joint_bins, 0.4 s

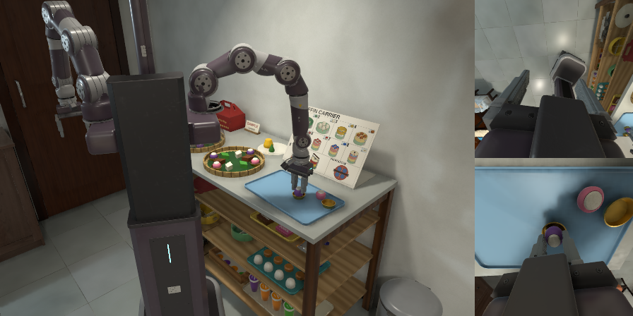R joints 101 62 33 78 1 8 -49, -10 -546 48, 0 0 -100, -80 -60 -1, 34. L joints 35 19 28 114 0 18 -19, 313 364 270, 0 0 -100, 27 -96 0, 94. Torso joints 886. Base. Camera -1199 -86 790, 89 -15 -43, -18 -98 -3

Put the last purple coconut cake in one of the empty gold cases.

128 136 127 121 128 128 128 92 128 128 128 128 128 128 128 255 128 128 128 128
